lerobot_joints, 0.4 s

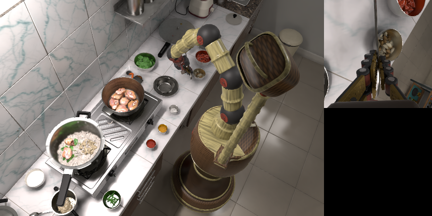R joints 26 22 31 99 -46 47 61, 406 -348 101, -34 -41 -84, -67 -52 53, 4. Torso joints 257. Base. Camera 63 855 1618, 21 -48 -85, -88 -47 4
{"j1.pos": 26.5, "j2.pos": 21.8, "j3.pos": 30.7, "j4.pos": 98.6, "j5.pos": -45.6, "j6.pos": 47.0, "j7.pos": 61.1, "grip.pos": 3, "t1.pos": 257.5, "forward.pos": 0.0, "left.pos": 0.0, "turn_left.pos": 0.0}

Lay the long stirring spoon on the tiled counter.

{"j1.pos": 26.4, "j2.pos": 26.4, "j3.pos": 34.3, "j4.pos": 95.7, "j5.pos": -49.9, "j6.pos": 43.2, "j7.pos": 67.0, "grip.pos": 0, "t1.pos": 257.5, "forward.pos": 0.2, "left.pos": 0.1, "turn_left.pos": 0.0}
